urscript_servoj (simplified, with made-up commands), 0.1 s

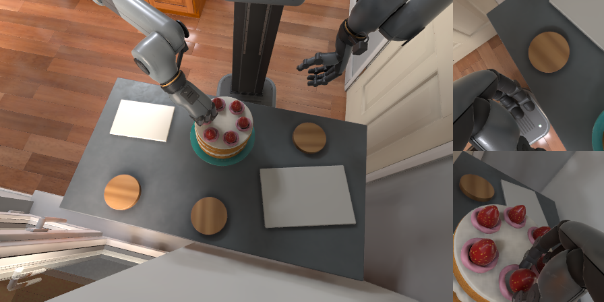R joints 55 78 -54 123 91 -51 -5, 531 -143 1009, 0 0 -100, 50 87 0, 14, tips 16 23 124, 25 65 124, 6 44 65, -13 42 58. L joints 102 98 -100 128 -67 70 -46, 396 147 1068, 1 -74 -67, 1 -67 74, 51, tips 17 -13 123, 27 -80 124, 6 -81 124, -16 -80 121. Torso joints 672. Base. Camera 841 -39 1614, -32 -4 -95, -11 99 0
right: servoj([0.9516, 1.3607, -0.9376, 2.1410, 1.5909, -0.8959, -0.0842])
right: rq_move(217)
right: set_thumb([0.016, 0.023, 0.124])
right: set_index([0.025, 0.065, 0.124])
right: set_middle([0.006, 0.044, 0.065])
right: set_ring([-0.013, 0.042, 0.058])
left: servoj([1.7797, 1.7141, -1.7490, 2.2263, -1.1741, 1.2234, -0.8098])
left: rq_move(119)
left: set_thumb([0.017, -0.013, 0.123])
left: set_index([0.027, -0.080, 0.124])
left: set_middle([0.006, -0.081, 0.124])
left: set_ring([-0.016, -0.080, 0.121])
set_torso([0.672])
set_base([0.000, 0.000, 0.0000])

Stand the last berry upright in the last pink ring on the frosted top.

right: servoj([0.9462, 1.3527, -0.9436, 2.1346, 1.5809, -0.8905, -0.0865])
right: rq_move(254)
right: set_thumb([0.017, 0.027, 0.123])
right: set_index([0.025, 0.062, 0.124])
right: set_middle([0.006, 0.045, 0.065])
left: servoj([1.7797, 1.7127, -1.7489, 2.2255, -1.1740, 1.2235, -0.8092])
left: set_index([0.027, -0.081, 0.124])
left: set_ring([-0.015, -0.080, 0.121])
